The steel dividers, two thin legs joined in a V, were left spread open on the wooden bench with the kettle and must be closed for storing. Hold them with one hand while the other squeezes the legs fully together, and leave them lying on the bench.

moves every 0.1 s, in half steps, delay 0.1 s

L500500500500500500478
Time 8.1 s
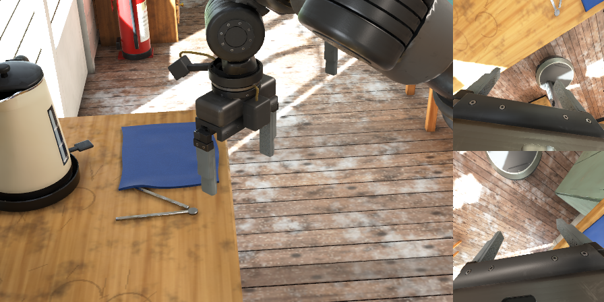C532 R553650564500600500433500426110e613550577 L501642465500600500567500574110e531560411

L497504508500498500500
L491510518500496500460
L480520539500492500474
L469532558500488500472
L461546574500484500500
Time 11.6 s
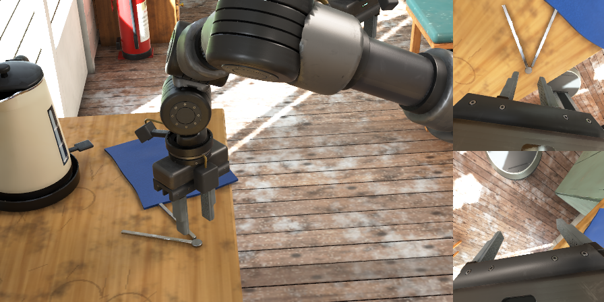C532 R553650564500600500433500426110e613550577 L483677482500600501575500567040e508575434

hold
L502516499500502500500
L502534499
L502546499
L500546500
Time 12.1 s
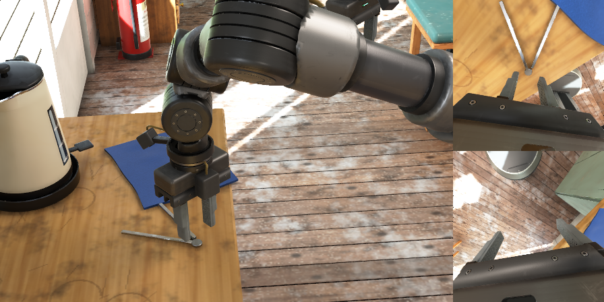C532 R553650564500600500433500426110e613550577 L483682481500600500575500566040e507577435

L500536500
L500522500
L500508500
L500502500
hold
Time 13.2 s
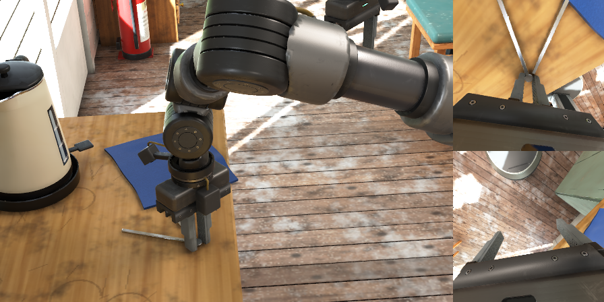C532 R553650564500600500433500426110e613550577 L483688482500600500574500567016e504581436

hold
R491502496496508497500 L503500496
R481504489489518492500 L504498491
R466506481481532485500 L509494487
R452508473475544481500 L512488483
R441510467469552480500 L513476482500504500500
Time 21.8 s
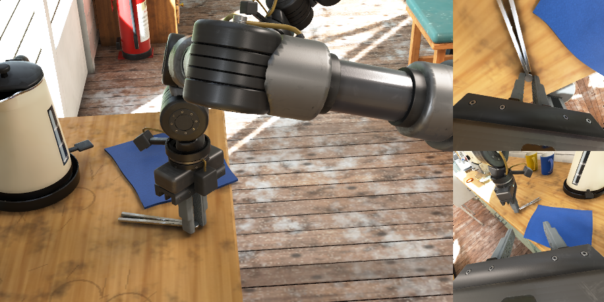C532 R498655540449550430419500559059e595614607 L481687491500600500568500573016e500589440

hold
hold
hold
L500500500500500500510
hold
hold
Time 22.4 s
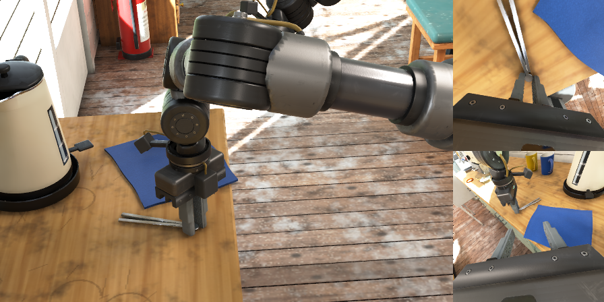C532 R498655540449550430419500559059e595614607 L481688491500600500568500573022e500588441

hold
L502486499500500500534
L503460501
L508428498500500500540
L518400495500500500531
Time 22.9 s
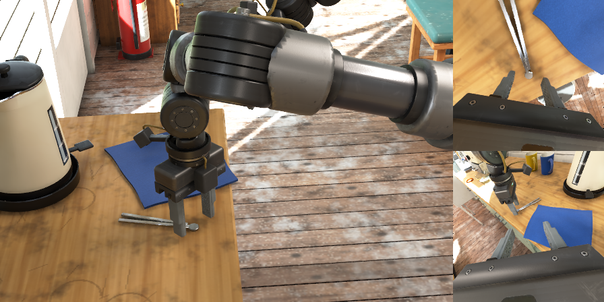C532 R498655540449550430419500559059e595614607 L481683491500600500568500573062e501587440

L525394492500500500521
L523408493
L518438495
L508470498
hold
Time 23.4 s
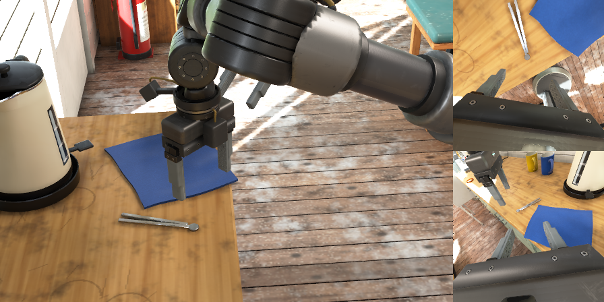C532 R498655540449550430419500559059e595614607 L486663490500600501568500573090e507576434

hold
hold
hold
hold
hold
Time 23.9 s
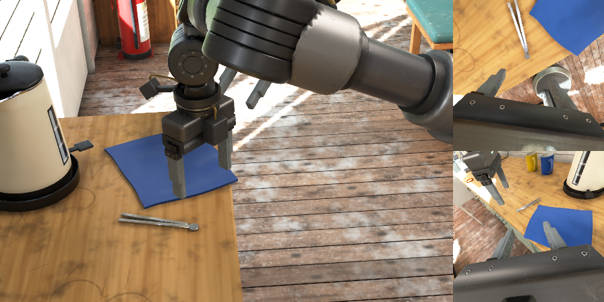C532 R498655540449550430419500559059e595614607 L486663490500600500568500573090e507575435

hold
hold
hold
hold
hold
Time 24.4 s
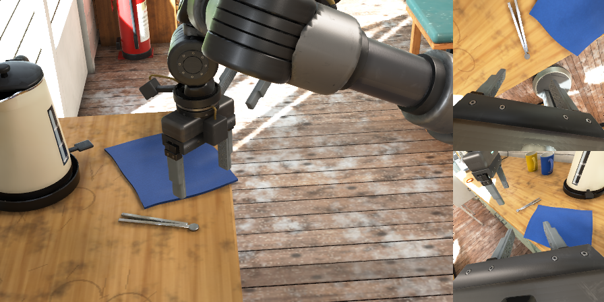C532 R498655540449550430419500559059e595614607 L486663490500600500568500573090e507575435

done
